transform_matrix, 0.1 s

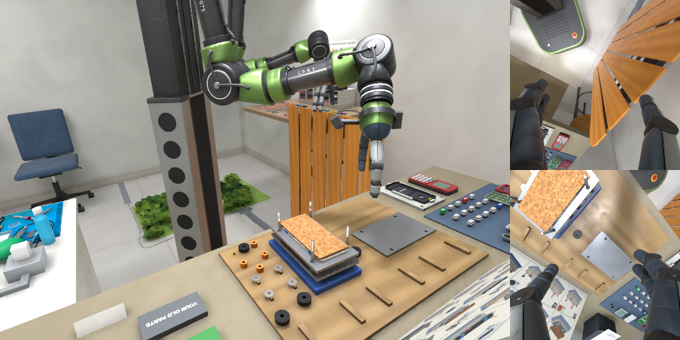R 469 -371 172, 0 0 -100, 1 100 0, 109, tips 0 -63 146, 12 63 147, -12 63 147. L 372 261 210, 1 0 -100, 38 92 0, 126, tips 0 75 145, 12 -74 147, -12 -74 147. Base. Camera 377 -976 429, -23 90 -37, 97 22 -7
right matrix: -1.000 0.006 -0.003 0.469 0.006 1.000 -0.002 -0.371 0.003 -0.002 -1.000 0.172; gripper: 0.109; thumb: 0.000 -0.063 0.146; index: 0.012 0.063 0.147; middle: -0.012 0.063 0.147
left matrix: -0.924 0.382 0.006 0.372 0.382 0.924 0.001 0.261 -0.005 0.003 -1.000 0.210; gripper: 0.126; thumb: 0.000 0.075 0.145; index: 0.012 -0.074 0.147; middle: -0.012 -0.074 0.147
base: 0.000 0.000 0.000

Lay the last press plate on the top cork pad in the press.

right matrix: -0.979 -0.202 -0.004 0.502 -0.202 0.979 -0.002 -0.349 0.004 -0.001 -1.000 0.162; gripper: 0.110; thumb: 0.000 -0.064 0.146; index: 0.012 0.062 0.147
left matrix: -0.924 0.382 0.005 0.372 0.382 0.924 0.001 0.261 -0.004 0.003 -1.000 0.210
